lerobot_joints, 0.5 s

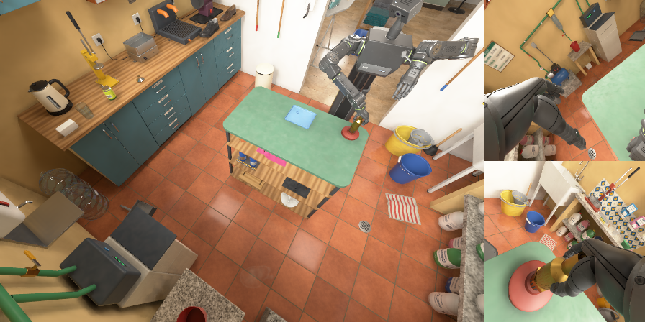R joints 94 26 -114 94 119 -38 -44, 477 4 1001, 0 -1 -100, -7 100 -1, 43, tips 12 12 105, 17 69 105, 3 66 106, -10 61 102, -23 63 92. L joints 131 18 -107 74 -78 71 -134, 589 32 1350, 0 0 -100, -99 17 0, 81, tips 13 10 103, 18 -89 104, 3 -90 105, -11 -90 102, -24 -88 86. Torso joints 819. Base. Camera 1669 -403 2045, -49 -19 -85, -36 93 0
{"right_j1.pos": 94.3, "right_j2.pos": 26.5, "right_j3.pos": -113.9, "right_j4.pos": 93.9, "right_j5.pos": 118.7, "right_j6.pos": -37.9, "right_j7.pos": -44.3, "right_grip.pos": 53, "right_thumb_x.pos": 11.9, "right_thumb_y.pos": 12.1, "right_thumb_z.pos": 104.8, "right_index_x.pos": 17.4, "right_index_y.pos": 68.5, "right_index_z.pos": 105.4, "right_middle_x.pos": 2.9, "right_middle_y.pos": 66.3, "right_middle_z.pos": 105.7, "right_ring_x.pos": -10.0, "right_ring_y.pos": 61.0, "right_ring_z.pos": 101.8, "right_little_x.pos": -23.1, "right_little_y.pos": 62.9, "right_little_z.pos": 92.0, "left_j1.pos": 131.0, "left_j2.pos": 17.7, "left_j3.pos": -107.3, "left_j4.pos": 74.3, "left_j5.pos": -77.9, "left_j6.pos": 71.2, "left_j7.pos": -134.0, "left_grip.pos": 100, "left_thumb_x.pos": 12.7, "left_thumb_y.pos": 10.3, "left_thumb_z.pos": 103.3, "left_index_x.pos": 17.7, "left_index_y.pos": -89.0, "left_index_z.pos": 104.3, "left_middle_x.pos": 3.3, "left_middle_y.pos": -89.5, "left_middle_z.pos": 105.3, "left_ring_x.pos": -10.5, "left_ring_y.pos": -90.1, "left_ring_z.pos": 102.1, "left_little_x.pos": -23.7, "left_little_y.pos": -87.9, "left_little_z.pos": 85.7, "t1.pos": 819.3, "forward.pos": 0.0, "left.pos": 0.0, "turn_left.pos": 0.0}

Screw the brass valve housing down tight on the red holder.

{"right_j1.pos": 110.3, "right_j2.pos": 21.0, "right_j3.pos": -134.2, "right_j4.pos": 107.3, "right_j5.pos": 73.1, "right_j6.pos": -15.8, "right_j7.pos": 36.8, "right_grip.pos": 35, "right_thumb_x.pos": 14.6, "right_thumb_y.pos": 28.0, "right_thumb_z.pos": 101.6, "right_index_x.pos": 16.8, "right_index_y.pos": 58.0, "right_index_z.pos": 104.5, "right_middle_x.pos": 3.3, "right_middle_y.pos": 59.0, "right_middle_z.pos": 104.5, "right_ring_x.pos": -10.0, "right_ring_y.pos": 59.9, "right_ring_z.pos": 101.6, "right_little_x.pos": -23.1, "right_little_y.pos": 62.0, "right_little_z.pos": 92.0, "left_j1.pos": 131.1, "left_j2.pos": 17.5, "left_j3.pos": -107.2, "left_j4.pos": 73.9, "left_j5.pos": -77.8, "left_j6.pos": 71.4, "left_j7.pos": -134.2, "left_grip.pos": 100, "left_thumb_x.pos": 12.6, "left_thumb_y.pos": 10.3, "left_thumb_z.pos": 103.3, "left_index_x.pos": 17.7, "left_index_y.pos": -89.0, "left_index_z.pos": 104.3, "left_middle_x.pos": 3.3, "left_middle_y.pos": -89.5, "left_middle_z.pos": 105.3, "left_ring_x.pos": -10.6, "left_ring_y.pos": -90.1, "left_ring_z.pos": 102.1, "left_little_x.pos": -23.7, "left_little_y.pos": -87.9, "left_little_z.pos": 85.7, "t1.pos": 817.5, "forward.pos": -0.1, "left.pos": 0.2, "turn_left.pos": 0.0}
